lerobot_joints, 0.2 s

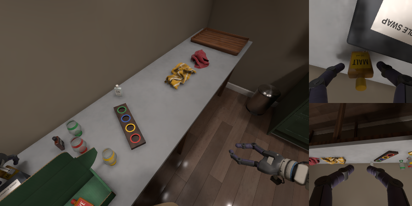R joints -58 43 24 122 -23 -1 -53, 269 -381 1051, 74 34 -58, -42 91 0, 26, tips 0 -22 146, 0 21 147. L joints 61 45 -100 41 -47 -9 67, 413 584 920, 12 28 -95, -92 39 0, 68, tips 0 42 147, 0 -42 147. Torso joints 728. Base. Head -11 48. Camera 91 -15 1596, 66 -13 -74, -20 -98 0
{"right_j1.pos": -58.2, "right_j2.pos": 42.7, "right_j3.pos": 24.5, "right_j4.pos": 121.9, "right_j5.pos": -23.3, "right_j6.pos": -1.0, "right_j7.pos": -52.9, "right_grip.pos": 21, "right_thumb_x.pos": 0.0, "right_thumb_y.pos": -21.7, "right_thumb_z.pos": 145.8, "right_index_x.pos": 0.0, "right_index_y.pos": 21.1, "right_index_z.pos": 146.6, "left_j1.pos": 60.6, "left_j2.pos": 44.9, "left_j3.pos": -99.5, "left_j4.pos": 41.1, "left_j5.pos": -47.3, "left_j6.pos": -8.5, "left_j7.pos": 67.3, "left_grip.pos": 54, "left_thumb_x.pos": 0.0, "left_thumb_y.pos": 42.4, "left_thumb_z.pos": 146.5, "left_index_x.pos": 0.0, "left_index_y.pos": -41.7, "left_index_z.pos": 146.8, "t1.pos": 727.9, "forward.pos": 0.0, "left.pos": 0.0, "turn_left.pos": 0.0, "pan.pos": -11.3, "tilt.pos": 47.7}

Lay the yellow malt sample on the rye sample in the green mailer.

{"right_j1.pos": -58.2, "right_j2.pos": 42.7, "right_j3.pos": 24.5, "right_j4.pos": 121.9, "right_j5.pos": -23.2, "right_j6.pos": -0.9, "right_j7.pos": -52.9, "right_grip.pos": 21, "right_thumb_x.pos": 0.0, "right_thumb_y.pos": -22.1, "right_thumb_z.pos": 145.5, "right_index_x.pos": 0.0, "right_index_y.pos": 20.8, "right_index_z.pos": 145.9, "left_j1.pos": 59.9, "left_j2.pos": 44.2, "left_j3.pos": -99.6, "left_j4.pos": 39.7, "left_j5.pos": -46.5, "left_j6.pos": -8.1, "left_j7.pos": 67.0, "left_grip.pos": 54, "left_thumb_x.pos": 0.0, "left_thumb_y.pos": 42.3, "left_thumb_z.pos": 146.5, "left_index_x.pos": 0.0, "left_index_y.pos": -42.0, "left_index_z.pos": 146.8, "t1.pos": 727.9, "forward.pos": -0.1, "left.pos": 0.1, "turn_left.pos": 0.0, "pan.pos": -11.3, "tilt.pos": 47.7}
